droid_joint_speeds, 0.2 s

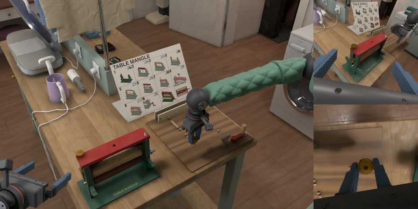R joints 98 43 -99 118 -87 84 -111, 662 -112 126, 0 0 -100, -11 99 0, 29. L joints -45 83 62 119 -47 49 -41, 629 470 365, 53 -76 -37, -82 -58 0, 110. Torso joints 687. Base. Camera 1 536 1032, 64 -45 -62, -58 -81 -1

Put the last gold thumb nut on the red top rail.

[0.10, -0.32, 0.09, -0.22, 0.18, 0.08, -0.64, 1.00, 0.00, 0.00, 0.00, 0.01, -0.01, -0.01, 0.01, 0.00, 0.004, 0.000, 0.000, 0.00]
